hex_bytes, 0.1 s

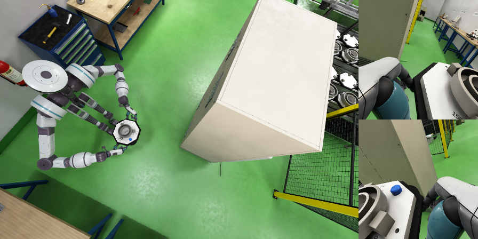R -438 1688 247, 18 64 75, 95 8 -30, 42, tips 5 17 151, 20 104 155, 8 54 91. L -373 1686 517, -15 64 -76, -99 -7 14, 42, tips 5 -17 151, 20 -105 154, 8 -54 90. Base. Camera 1769, 10 95 31, 99 -11 0

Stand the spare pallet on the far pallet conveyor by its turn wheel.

800800800800800800A43800800800800800800800800800800800800800800800A7880080080080080080080080080091D8AA8A5
